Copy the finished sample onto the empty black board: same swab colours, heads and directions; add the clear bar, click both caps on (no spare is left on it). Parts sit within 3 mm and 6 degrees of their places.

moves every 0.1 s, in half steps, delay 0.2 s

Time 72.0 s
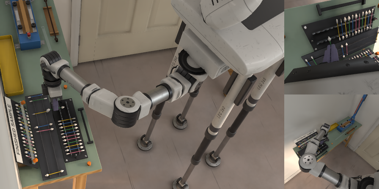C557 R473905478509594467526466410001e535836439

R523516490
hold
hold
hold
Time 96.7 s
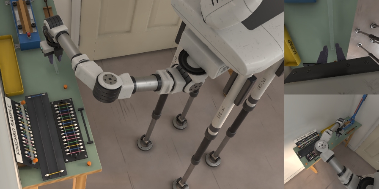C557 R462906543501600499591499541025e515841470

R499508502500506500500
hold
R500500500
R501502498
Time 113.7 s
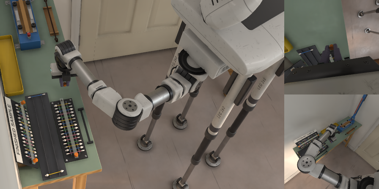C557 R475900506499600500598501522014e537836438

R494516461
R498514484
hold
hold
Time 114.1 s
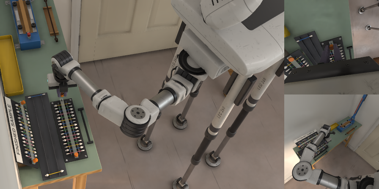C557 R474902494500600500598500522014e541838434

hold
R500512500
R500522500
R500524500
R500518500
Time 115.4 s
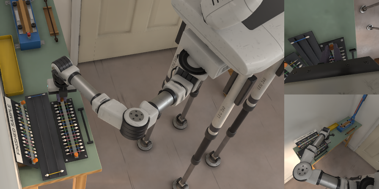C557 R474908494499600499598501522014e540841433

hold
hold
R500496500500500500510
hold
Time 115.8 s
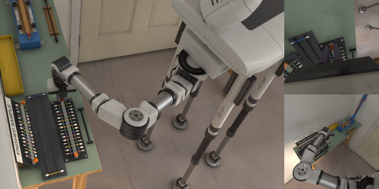C557 R474908494500600499598500522014e540841433

hold
hold
R500496500
R500482500
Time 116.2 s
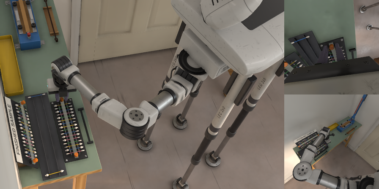C557 R474908494500600499598501522024e540840433

R500466500
R500462500
R501460498500500500540
R501442496500500500540
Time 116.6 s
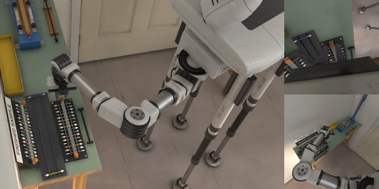C557 R474902494500600499598501522024e541838434

R502418490500500500540
R505406483500500500540
R509408473500500500540
R512418460500500500540
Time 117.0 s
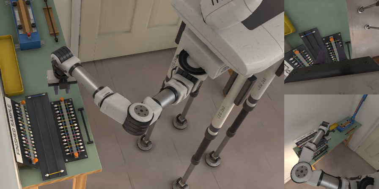C557 R474890493499600500598501522039e542833434

R514430445500500500539
R518458428
R523484417
R520500430
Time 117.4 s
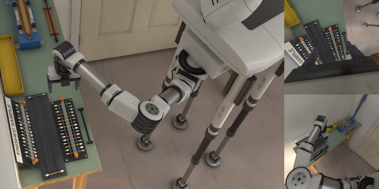C557 R476874483499600500598501522097e549826432

R512502453
R505500478
hold
R500500500
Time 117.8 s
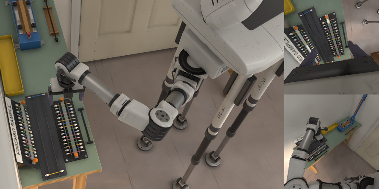C557 R480873471499600500598501522100e558827426

hold
hold
hold
hold
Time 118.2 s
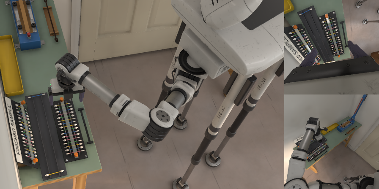C557 R480873471499600500598501522100e558826426

hold
hold
hold
hold
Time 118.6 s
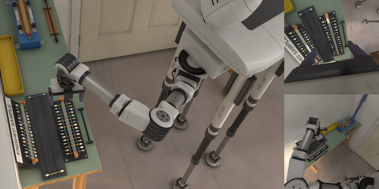C557 R480873471499600500598501522100e558826426

hold
hold
hold
hold
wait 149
done
